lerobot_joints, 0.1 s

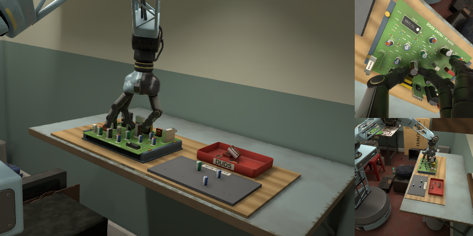R joints -5 51 32 85 -29 53 -82, 749 332 880, -2 3 -100, -60 80 3, 18, tips 0 -22 175, 30 95 176, 0 20 177, -30 96 176. Torso joints 478. Base. Camera -1 -534 1213, 71 66 -26, 69 -72 8
{"j1.pos": -4.8, "j2.pos": 51.0, "j3.pos": 32.1, "j4.pos": 85.0, "j5.pos": -28.9, "j6.pos": 52.8, "j7.pos": -81.6, "grip.pos": 12, "thumb_x.pos": 0.0, "thumb_y.pos": -22.1, "thumb_z.pos": 174.8, "index_x.pos": 30.3, "index_y.pos": 95.2, "index_z.pos": 176.0, "middle_x.pos": 0.0, "middle_y.pos": 19.5, "middle_z.pos": 176.9, "ring_x.pos": -30.3, "ring_y.pos": 96.0, "ring_z.pos": 175.7, "t1.pos": 478.1, "forward.pos": 0.0, "left.pos": 0.0, "turn_left.pos": 0.0}

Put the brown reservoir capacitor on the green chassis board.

{"j1.pos": -5.0, "j2.pos": 51.7, "j3.pos": 31.7, "j4.pos": 85.1, "j5.pos": -29.2, "j6.pos": 52.0, "j7.pos": -81.4, "grip.pos": 2, "thumb_x.pos": 0.0, "thumb_y.pos": -0.5, "thumb_z.pos": 166.1, "index_x.pos": 30.3, "index_y.pos": 96.1, "index_z.pos": 175.5, "middle_x.pos": 0.0, "middle_y.pos": -13.5, "middle_z.pos": 161.9, "ring_x.pos": -30.3, "ring_y.pos": 95.0, "ring_z.pos": 175.7, "t1.pos": 477.8, "forward.pos": 0.1, "left.pos": 0.0, "turn_left.pos": 0.0}
